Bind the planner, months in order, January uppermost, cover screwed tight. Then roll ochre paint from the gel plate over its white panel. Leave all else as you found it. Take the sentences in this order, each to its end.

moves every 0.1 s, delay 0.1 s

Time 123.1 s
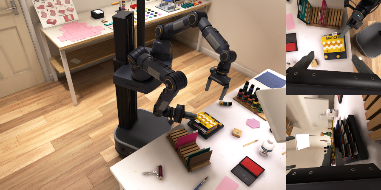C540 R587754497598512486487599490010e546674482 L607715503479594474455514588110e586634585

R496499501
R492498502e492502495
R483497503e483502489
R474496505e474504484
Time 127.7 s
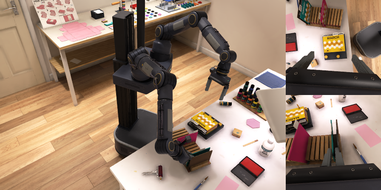C540 R568752424566570527538500407010e531668475 L607715503479594474455514588110e586634585

hold
hold
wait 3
R500498501
R501495502
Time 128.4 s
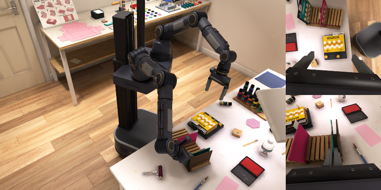C540 R568752424566570527538500407003e531668475 L607715503479594474455514588110e586634585

R502488502
R507472504
R511457506501500499500e508474510
R516444508504503498500e508467513
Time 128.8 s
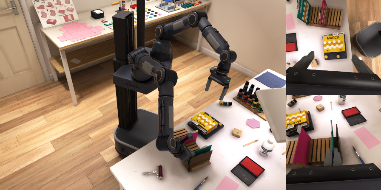C540 R570744425566570527538500407003e532664476 L607715503479594474455514588110e586634585

R516440509509507498500e503468512
R515446509516512496500e497475508
R511460511521515494500
R508481518523517493500
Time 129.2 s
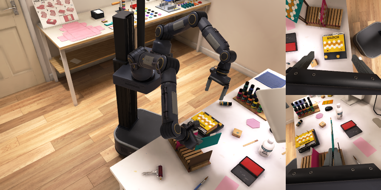C540 R576723428572563529526514405003e534651481 L607715503478594474455514588110e586634585

R506497527524518493500
R507509539524518493500
R508513547524518493500
R509514552523517493500e505490508
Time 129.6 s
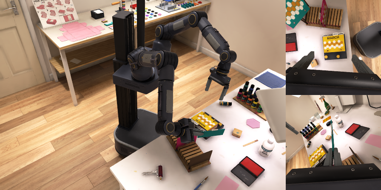C540 R579723440585545527505544411003e532645483 L607715503479594474455514588110e586634585

R508515553524517494500e505495506
R508515553524517494500e504499503
R507516554525518493500e503503500
R507515553523518493500e505508497
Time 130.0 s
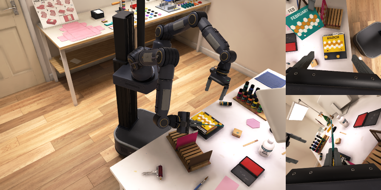C540 R583729461594529516490572431003e533642485 L607715503478594474455514588110e586634585

R507516554524518494500e506514495
R507515554524517494500e508521494
R506515553524517493500e510528492
R506513548521516494500e512532493
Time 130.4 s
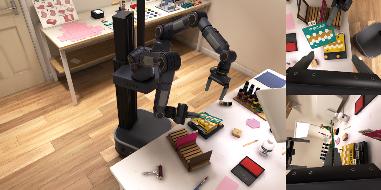C540 R586736483599517499484592463003e535646484 L607715503478594474455514588110e586634585

R505511540518514495500e512531494
R503507527512509496500
R501504515507504498500
R500501507
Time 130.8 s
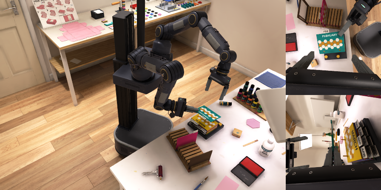C540 R588740497598512485486598488003e540659481 L607715503479594474455514588110e586634585

hold
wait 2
R499500501
R499502501
R498506500
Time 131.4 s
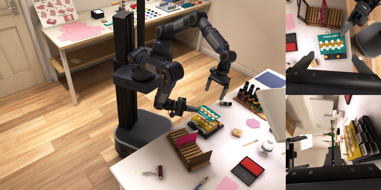C540 R588741498598513485486598489003e540660481 L607715503479594474455514588110e586634585

R498509500500501499500
R498512500
R499515501
R500515501
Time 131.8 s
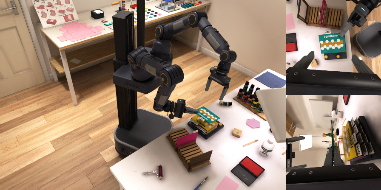C540 R587744497598512484486599489003e540665480 L607715503479594474455514588110e586634585

R500514501
R500512502
R500511502
R500507502
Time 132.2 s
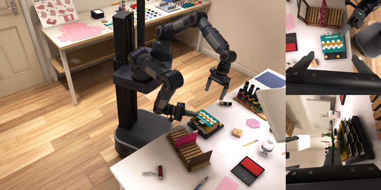C540 R587751497598512484486599489003e541671479 L607715503479594474455514588110e586634585

R499503501500500500510
R499500501500500500507e504500502
hold
R500499501
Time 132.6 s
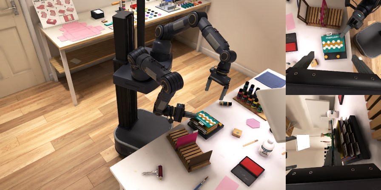C540 R587753497598512484486599490003e541674479 L607715503479594474455514588110e586634585

hold
hold
hold
R497499502
R493498502
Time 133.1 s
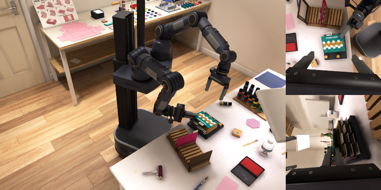C540 R587753497598512484486599490010e542674479 L607715503479594474455514588110e586634585

R482497504
R473496505e483504490
R467495506e474506486
R467495505499499500500e468503484
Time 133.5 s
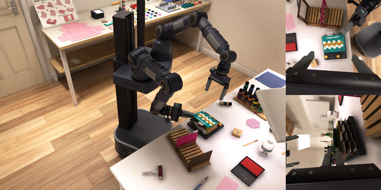C540 R581752498598512484486598490010e538675477 L607715503478594474455514588110e586634585

R474495503498498501500e471500488
R482497498495497501500e481495492
R488496490490493502500
R489496482485488504500
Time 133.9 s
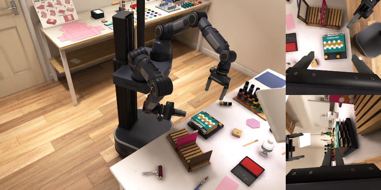C540 R570750499598513486485598486010e527675472 L607715503479594474455514588110e586634585

R489494476481485506500
R488494473478484506500
R487493472477483506500
R486494472477482506500
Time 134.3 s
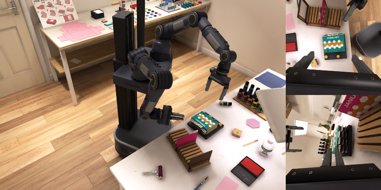C540 R566749489598518501484590460010e527664473 L607715503479594474455514588110e586634585

R487493472477483506500e504478508
R487493472477483506500e505481508
R487493473477483506500e504482508
R486493472477483507500e503485507
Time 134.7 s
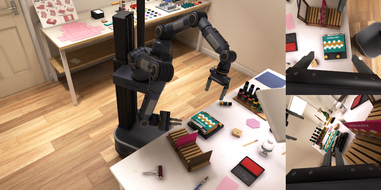C540 R560746477594530518491571430010e527655477 L607715503479594474455514588110e586634585

R487494472477483507500
R487493472477483506500
R487494473478483506500
R486493472477484506500
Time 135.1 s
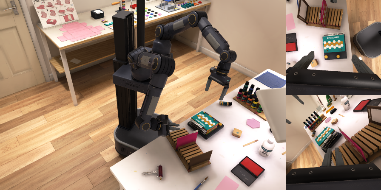C540 R555744465585546528506544410010e528649479 L607715503479594474455514588110e586634585

R487494472477483506500
R487494473477483506500e506495505
R489495476480485506500
R491496480483488505500
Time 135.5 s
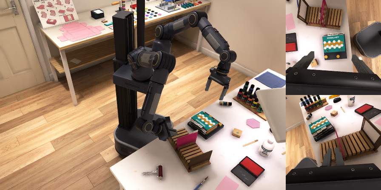C540 R549742453573562529526515405010e529645481 L607715503479594474455514588110e586634585

R494497487489492503500
R496498494494496501500
R498499499
hold
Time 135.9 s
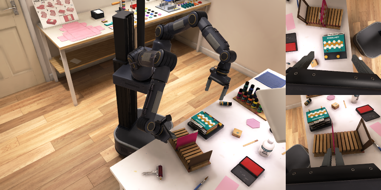C540 R547741447566570527538500407010e530644482 L607715503479594474455514588110e586634585

hold
hold
R501500502500500501500
R502501502
R506505504
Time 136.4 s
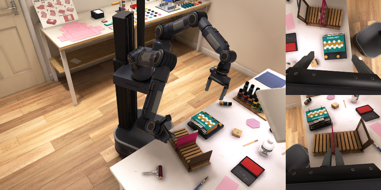C540 R547741447566570527538500407010e530644482 L607715503479594474455514588110e586634585

R511510505
R515515507
R517517508
R515516508
